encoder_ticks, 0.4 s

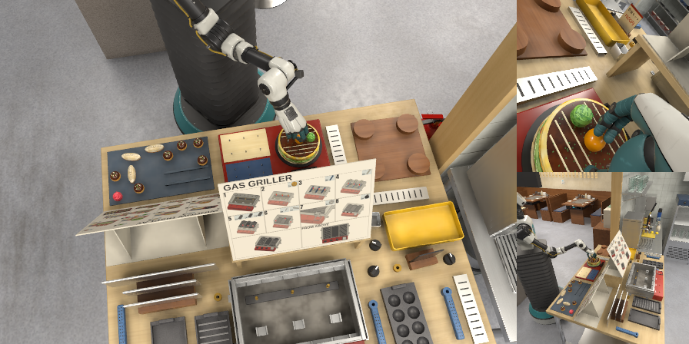R joints 31 -9 77 -14 -69 9, 611 -177 98, 3 0 -100, 99 -12 3, 34, tips 15 21 124, 24 70 124, 6 70 124, -10 40 66, -22 39 60. Torso joints 414. Base. Camera 1035 -771 1538, -27 26 -93, 73 68 -2
2399,1949,2927,1890,1258,2155,34,15,21,124,24,70,124,6,70,124,-10,40,66,-22,39,60,414,0,0,2048

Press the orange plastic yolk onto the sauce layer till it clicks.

2401,1950,2925,1894,1237,2153,38,15,21,124,23,75,127,7,75,126,-10,40,65,-21,39,59,413,0,0,2048
